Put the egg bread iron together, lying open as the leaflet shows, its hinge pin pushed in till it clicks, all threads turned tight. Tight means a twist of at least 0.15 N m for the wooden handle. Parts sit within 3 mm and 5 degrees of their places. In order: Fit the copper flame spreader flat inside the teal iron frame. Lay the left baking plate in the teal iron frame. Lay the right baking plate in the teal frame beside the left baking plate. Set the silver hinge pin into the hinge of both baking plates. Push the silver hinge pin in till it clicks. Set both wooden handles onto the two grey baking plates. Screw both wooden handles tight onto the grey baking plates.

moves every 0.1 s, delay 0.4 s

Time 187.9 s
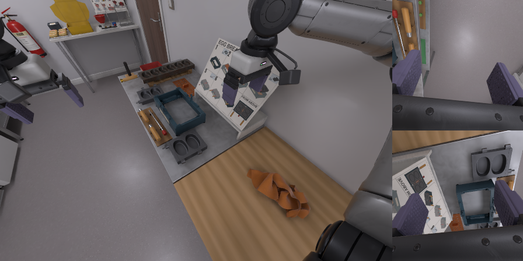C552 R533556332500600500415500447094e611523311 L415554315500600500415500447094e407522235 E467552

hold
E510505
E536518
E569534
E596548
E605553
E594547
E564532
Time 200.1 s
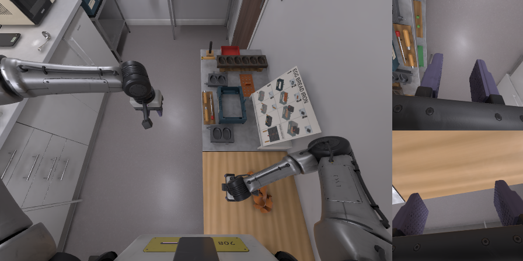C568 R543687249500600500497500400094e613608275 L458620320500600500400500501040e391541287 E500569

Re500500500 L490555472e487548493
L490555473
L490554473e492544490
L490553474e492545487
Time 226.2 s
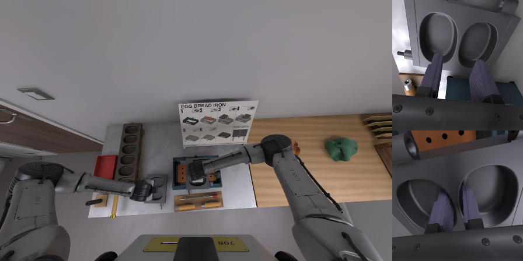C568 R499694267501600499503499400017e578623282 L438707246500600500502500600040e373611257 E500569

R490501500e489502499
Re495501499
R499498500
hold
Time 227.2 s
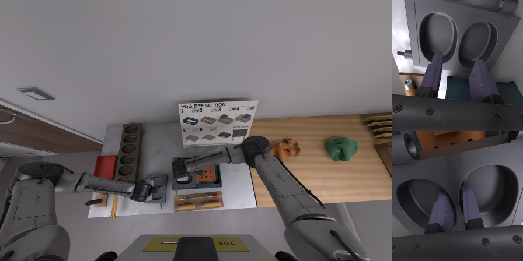C568 R483697269500600499504499400017e560627282 L438706246500600500502500600040e373611257 E500569

R500513500
R500512501
R500509501
R499504501
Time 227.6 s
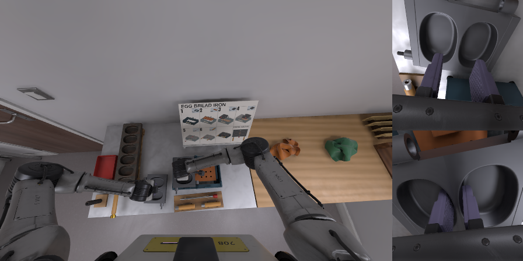C568 R483701269500600499504499400017e559628281 L438706246500600500502500600040e373611257 E500569

R500500500
R500499500
hold
hold
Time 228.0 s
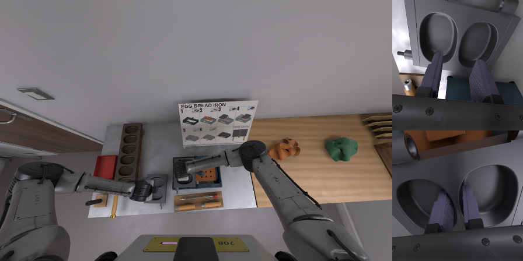C568 R483707269500600499504499400016e558631279 L438706246500600500502500600040e373611257 E500569

R500497500
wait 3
R500500501500500500519 L500505501
L500511501
L500519500
R500500500 L500526500
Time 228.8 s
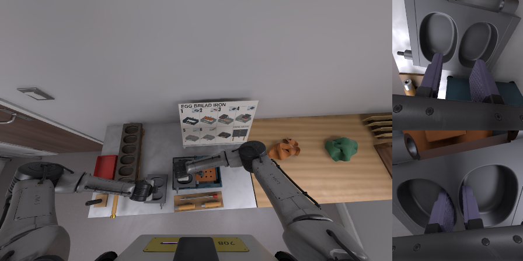C568 R483707268500600499504499400016e558631278 L438706246500600500502500600040e373611257 E500569

L500529499
L500527500
R500497500 L500522500
R501493499 L500515500500500500460
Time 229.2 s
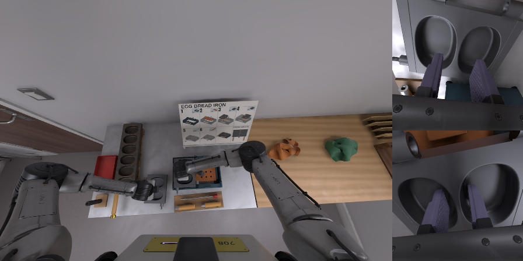C568 R483707269500600499504499400029e558631278 L438711246500600500502500600040e375614257 E500569

R504485498 L500509500
R509478496 L500505500
R521477491
R533481484
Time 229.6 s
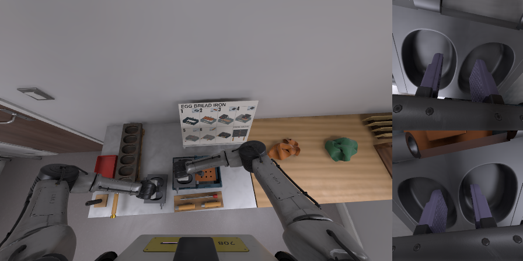C568 R483706269500600499504499400035e558631279 L438723246500600500501500600040e379620256 E500569

R546489478
R554495474e548495494
R558498472e551494490 L500500500
R558499472e552494485
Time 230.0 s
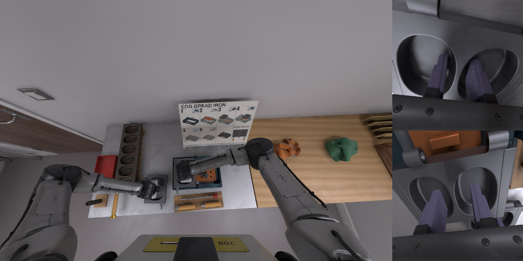C568 R489698265500600499504499400035e564628281 L437725246500600500501500600024e380622256 E500569

R559500471e552493481
R559500471e553490478
R559499472e552487475
R557499472e551484472
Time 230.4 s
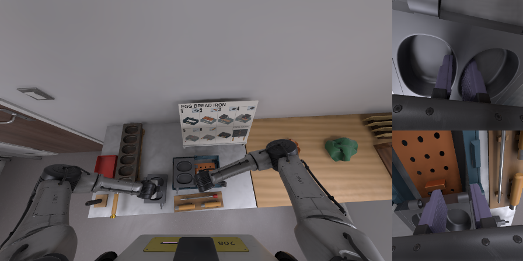C568 R512695254500600500504500400035e584626278 L437725246500600500502500600017e380621256 E500569

R551499474e549486465
R544499478e544487461
R532500485501500500500
R520500491
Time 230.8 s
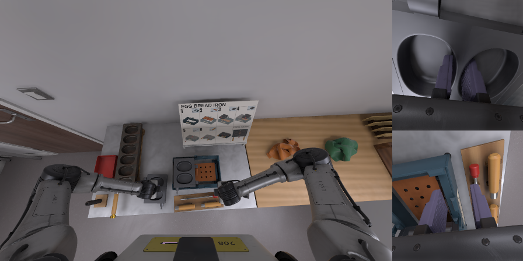C568 R537695242500600500504500400035e607621269 L437725246500600500502500600017e380621256 E500569

R509500495
hold
hold
hold
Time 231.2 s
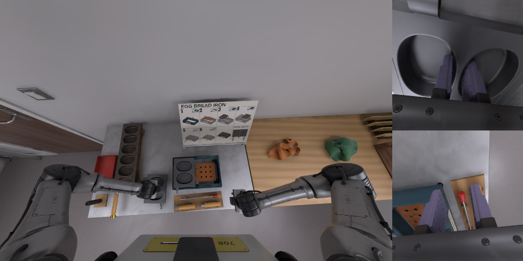C568 R554695234500600500504500400035e625616254 L437725246500600500502500600017e380621256 E500569

L500496500
L500491500e498494504
L500480500
L501469501
L503457502
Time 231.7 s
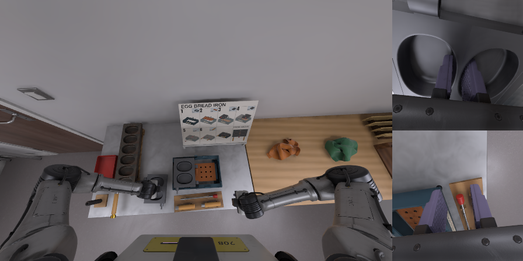C568 R555695233500600500504500400035e627615252 L437725246500600500501500600017e380621256 E500569

L508451504
L517452507
L526459510500499500500e506492517
L537468513e519501525
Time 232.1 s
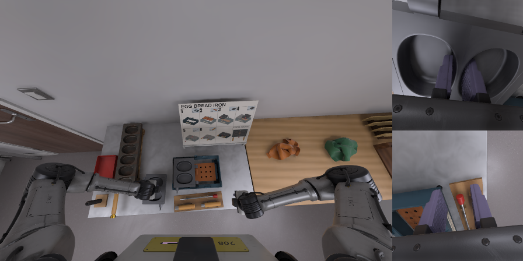C568 R555695233500600500504500400035e627615252 L438716246500600500501500600017e378618257 E500569

L545476517500499499500e530509528
L551486517500499499500e539514529
L552493518
L554496518500499500500
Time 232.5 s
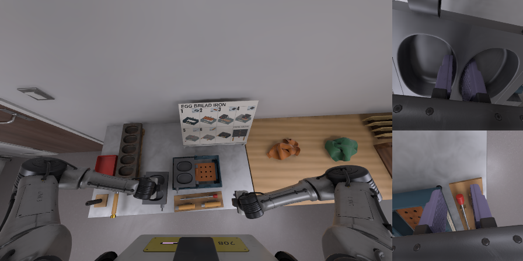C568 R555695233500600500504500400035e627614252 L446698249499600500500500600017e375611261 E500569

L554497518
L555497518500499499500
L554497518e550510517
L554496518501499500500e551507516
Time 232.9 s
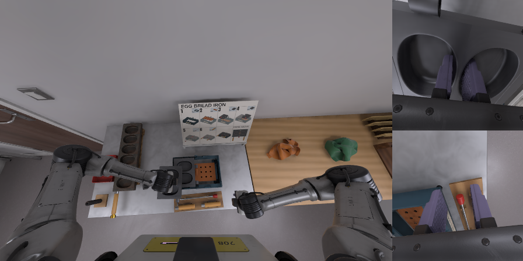C568 R555695233500600500504500400035e627615253 L465693255500600500499500600017e391617272 E500569

L553497518501499500500e550506512
L550499515e547505507
L545501512500499499500e543505504
L537503508e536505501
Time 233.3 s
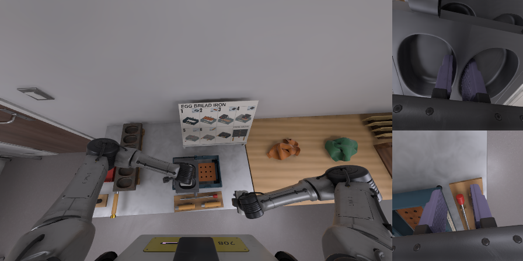C568 R555695233500600500504500400035e627615253 L491694263500600499498501600017e412623280 E500569

L529504505e529504499
L519503502500500500500
L511501501
L504499501
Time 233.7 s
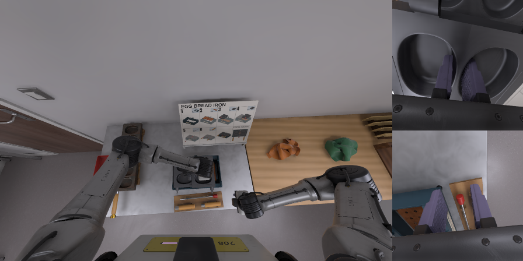C568 R555695233500600500504500400035e627614253 L512695269500600500496500600017e432626283 E500569

hold
hold
L500499500500500501500
L500499500500500502500
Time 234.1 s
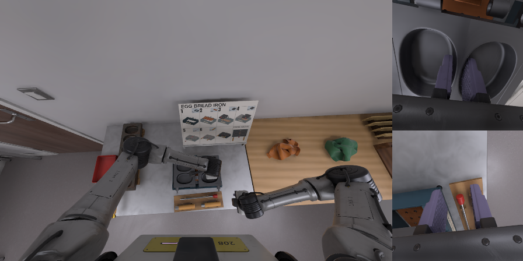C568 R555695233500600500504500400035e627615253 L519697270500600499496500600016e442627283 E500569

L500500500500500504500
L500501500499500506500
L501503501499500508500
L501504501499500510500
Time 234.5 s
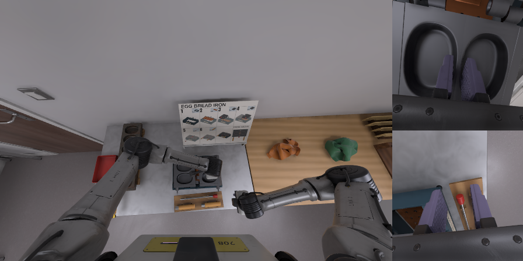C568 R555695233500600500504500400035e627615252 L519697270498600500496500600016e442627283 E500569

L501504500500500510500
L501504500500500510500
L501504500500500509500
L501504500499500509500
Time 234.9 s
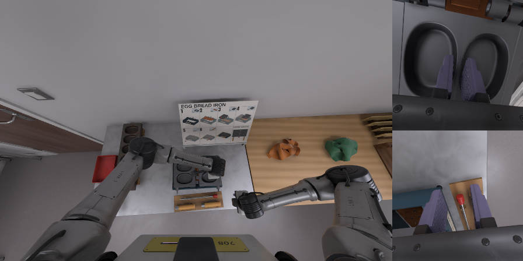C568 R555695233500600500504500400035e627615252 L520699270488599499496501600016e447627282 E500569

L501504500499500508500
L501504500500500507500
L500503500500500506500
L500503501500500506500
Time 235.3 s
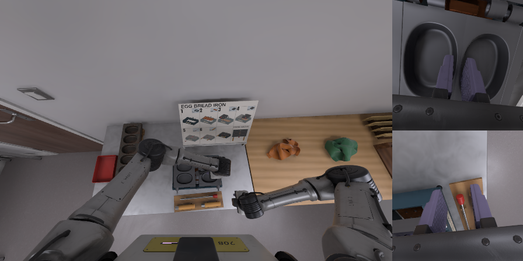C568 R555695233500600500504500400035e627615252 L520701270473596498496500600016e455628281 E500569

L500502501500500505500
L501502500500500504500
L501501500
L501500500500500501500
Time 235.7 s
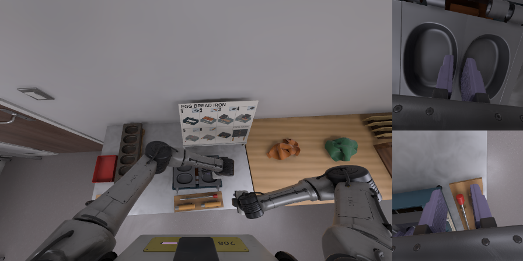C568 R555695233500600500504500400035e627615252 L520704270463593498495501600015e462629278 E500569

hold
hold
L501498500
hold
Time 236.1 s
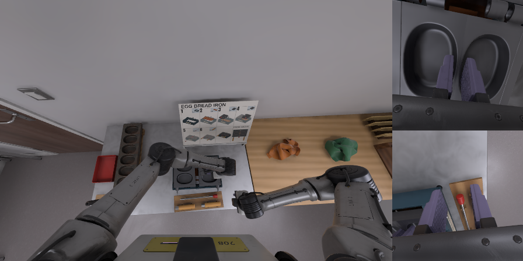C568 R555695233500600500504500400035e627615252 L520705270458591498495500600015e465629277 E500569

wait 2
R497501500500500500485 L501498500500500500521
R493502500 L500500500
R486503500501500500500
R481505499503500500500
R475506498503499500500
R472507498503499500500 L500500500
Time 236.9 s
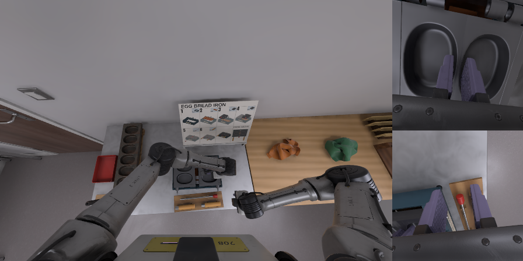C568 R555695233500600500504500400035e626615253 L520705270457590498495500600015e465629277 E500569

R470507498504499500500 L500498500
R470507498504499500500e470522506 L499495500500500499500
R470507498503500500500e470520506 L496490500500500495500
R470507499503500501500e470519503 L492486500500500491500
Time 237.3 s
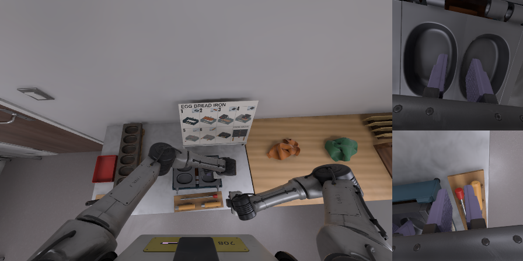C568 R547697232500600503505503400020e620622255 L520705270457590498495500600034e465629277 E500569

R470507497503499501500 L487485498501500486500
R470507498503499500500 L482485494501500483500
R469507498503499500500 L474487487501500484500
R471507498504499500500 L467490480501500487500
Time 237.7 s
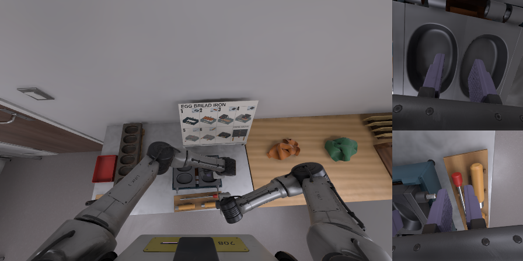C568 R534700232500600508506508401020e607631257 L519702270460592498495500600036e463628278 E500569

R474506497 L461493471500500491500
R478505498502500500500 L456494466500500494500
R484504499502500501500e483506500 L454495464500500496500e453500489
R490503499 L454495463500500496500e455499487
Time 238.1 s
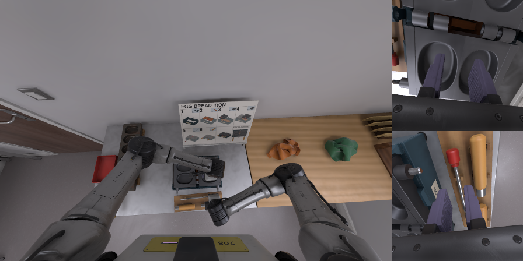C568 R521703231499599513507513401020e594639257 L512696267481598499496500600036e443627283 E500569

R496501500501500500500 L454495463500500496500e454498483
R498500500 L454495463500500497500e455498480
L459495467500500497500e459497480
L465496472500500497500e465496481
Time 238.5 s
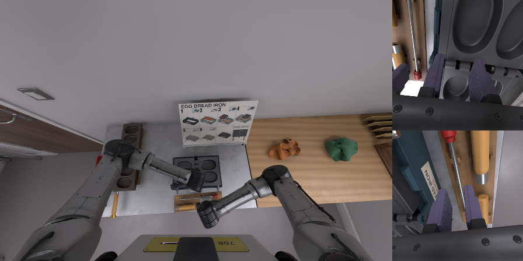C568 R511705230499599516507517402020e585644256 L493693254492600500496500600036e422628280 E500569

L475497480
L485498488499500499500
L494499495
L497501498500500500500
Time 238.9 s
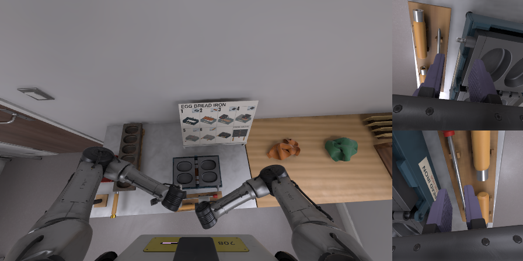C568 R510706230499598517507517402020e583644256 L476691240497600500496500600036e403627272 E500569

hold
L500500500
R500501500
R500505501
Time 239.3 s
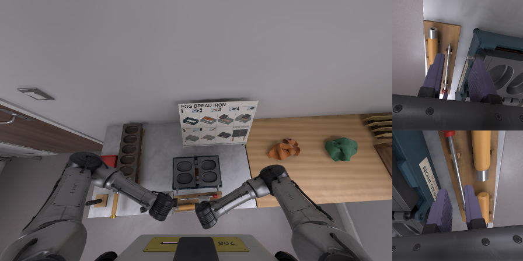C568 R510706230499598517507517402020e583644256 L467690233500600500496500600036e395625268 E500569

R500510502
R500518503
R500525504
R500528505
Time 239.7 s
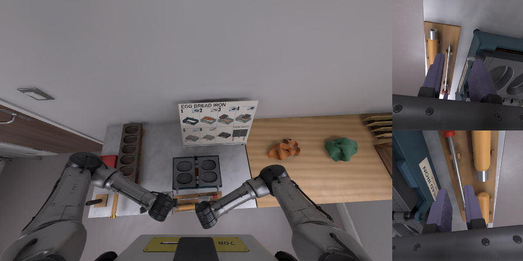C568 R510706230499598517507517402020e583644256 L466690233500600500496500600036e395625267 E500569

R500527505
R500522503
R500516502500499500480e495501500
R499509502
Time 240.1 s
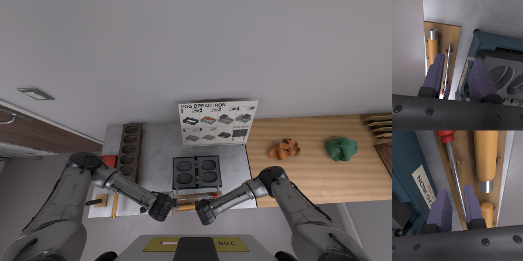C568 R510715232499598517507517402020e583645255 L466690233500600500496500600036e395625267 E500569

R499504502
hold
hold
hold
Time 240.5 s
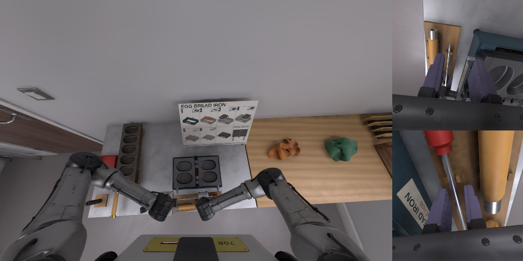C568 R510724233499598517508518402020e581646253 L466690233500600500496500600036e395625267 E500569

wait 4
R501497500
R501494499500501500500
R500488497500503500500
R499485494499505501500
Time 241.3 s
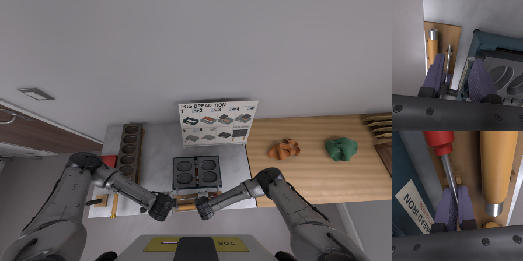C568 R510724233499598517508517402007e580646253 L466690233500600500496500600036e395625267 E500569

R499484491499511501500
R500485489499517501500
R499487487498522501500e505506484
R499490486498525502500
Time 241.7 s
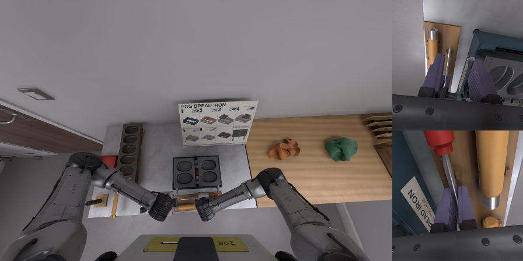C568 R510721233499599517505517402007e581646253 L466690233500600500496500600036e395625267 E500569

R499491486498526502500
R499491484497527502500
R499491485497527502500
R499491485498527502500e504506476
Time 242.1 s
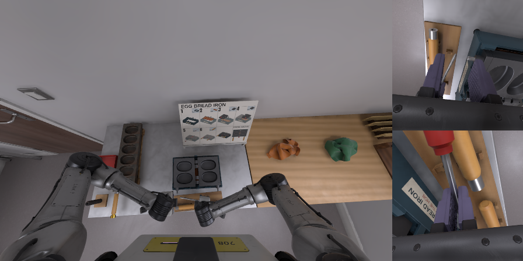C568 R510715228501599515478515403007e584648248 L466690233500600500496500600036e395625267 E500569

R499491485498527502500e504505477
R498491486498526502500
R497492486498526502500
R496494485498527502500
